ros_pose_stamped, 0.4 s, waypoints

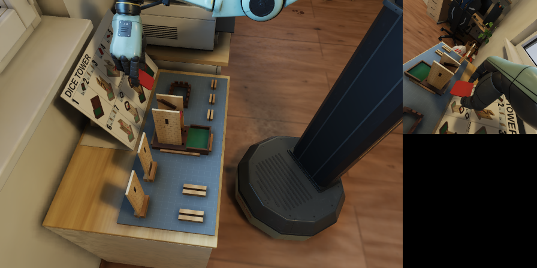R 631 -302 968, 1 0 -100, 54 84 0, 28, tips 20 23 149, 20 88 150, 8 54 76, -13 52 68. Base. Camera 735 295 1527, -26 -49 -83, -90 44 3
pose: {position: {x: 0.6314, y: -0.3015, z: 0.9680}, orientation: {x: 0.283, y: 0.959, z: 0.001, w: 0.005}}
gripper: {position: 0.0284}
thumb: {thumb_x: 0.0195, thumb_y: 0.0232, thumb_z: 0.1487}
index: {index_x: 0.0198, index_y: 0.0876, index_z: 0.1500}
middle: {middle_x: 0.0080, middle_y: 0.0539, middle_z: 0.0759}
ring: {ring_x: -0.0134, ring_y: 0.0517, ring_z: 0.0679}
base: {forward: 0.0000, left: 0.0000, turn_left: 0.000}

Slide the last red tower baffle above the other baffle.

pose: {position: {x: 0.6611, y: -0.2479, z: 0.9629}, orientation: {x: 0.282, y: 0.958, z: 0.016, w: -0.045}}
gripper: {position: 0.0130}
thumb: {thumb_x: 0.0206, thumb_y: 0.0382, thumb_z: 0.1463}
index: {index_x: 0.0216, index_y: 0.0721, index_z: 0.1474}
middle: {middle_x: 0.0080, middle_y: 0.0536, middle_z: 0.0762}
ring: {ring_x: -0.0134, ring_y: 0.0518, ring_z: 0.0679}
